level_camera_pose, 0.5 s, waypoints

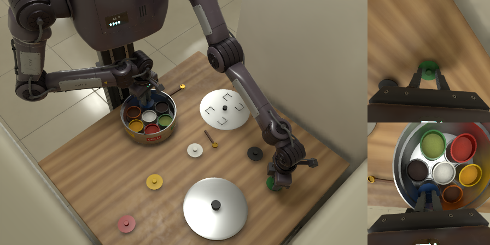R -146 1095 824, 0 100 -1, -60 -1 -80, 15. L 318 1134 501, 0 100 0, -8 0 -100, 34. Base. Camera 2016, 0 84 55, 100 0 0
R463774456500600499440499420015 L579784375500600500492500400034 B500500500

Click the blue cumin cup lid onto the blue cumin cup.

R463773456500600500440500420032 L580784375500600500492500400000
